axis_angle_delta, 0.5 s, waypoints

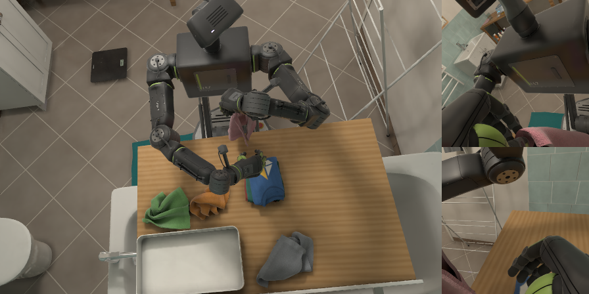R 418 114 1059, -66 0 -75, 0 100 0, 29, tips 15 25 124, 21 69 126, 4 69 125, -13 70 122, -28 72 109. L 301 79 1201, -4 -4 -100, 74 67 -6, 0, tips 19 -42 123, 19 -59 125, 2 -49 126, -13 -48 122, -27 -49 110. Base. Camera 871 118 2248, -38 -9 -92, 4 99 -11

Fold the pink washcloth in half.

right position: -2.7 -0.4 -2.1; rotation: -0.06 0.43 0.90 4.6; thumb: 0.0 0.0 0.0; index: 0.1 0.0 0.0; middle: 0.0 0.0 0.0; ring: 0.0 0.0 0.0; little: 0.0 0.0 0.0
left position: 0.0 0.0 0.0; thumb: 0.1 -3.4 -2.0; index: 0.1 1.8 -0.7; middle: 0.2 1.3 -0.7; ring: 0.0 -0.1 0.0; little: 0.0 -0.1 0.0
base: 0.0 0.0 0.0
